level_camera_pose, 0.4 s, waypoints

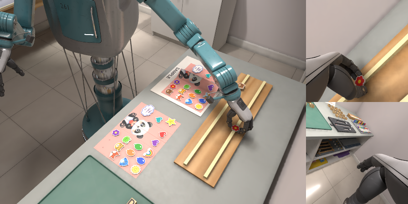R -541 610 666, 0 100 0, -32 0 -95, 96, tips 15 -12 123, 21 106 124, 4 106 125. L 325 748 558, 0 100 -1, -77 0 64, 27, tips 15 -25 124, 21 -66 125, 4 -67 125. Base. Camera 781, 0 73 68, 100 0 0
R365652416500600500468500405096t500500500i500500500m500500500 L581687389500600499423500564027t500500500i500500500m500500500 B500500500

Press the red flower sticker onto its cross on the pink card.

L581685389500600499423500564011t501495499i500505499m500501499
